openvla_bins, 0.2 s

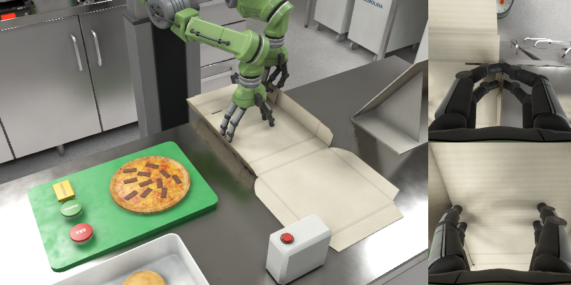R 98 -45 1263, 1 78 63, 86 -32 39, 126, tips 18 -74 147, 18 74 147, -18 74 147, -18 -74 147. L 178 -179 1387, 0 77 64, 87 -32 38, 0, tips 18 8 140, 18 -2 138, -18 -7 142, -18 10 143. Base. Camera 780, 0 -77 -63

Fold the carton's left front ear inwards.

128 128 128 128 128 128 237 128 128 128 128 128 128 128 128 128 128 127 128 128 128 128 128 128 128 0 128 141 135 128 111 139 128 112 140 128 145 139 128 128 128
